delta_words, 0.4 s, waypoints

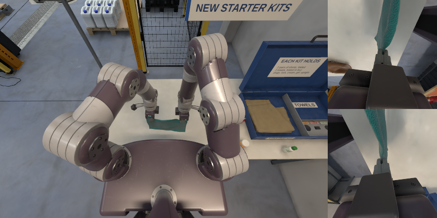R 113 737 312, 4 99 -13, 3 13 99, 4. L -78 737 325, -5 99 -12, -3 -12 -99, 4. Base. Head 0 62. Camera 1763, 0 88 47, 100 0 0

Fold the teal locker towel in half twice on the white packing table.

R right 1 down 1 away 1 tipnear 1 close 4 L down 1 tipaway 0 close 4 B500500500
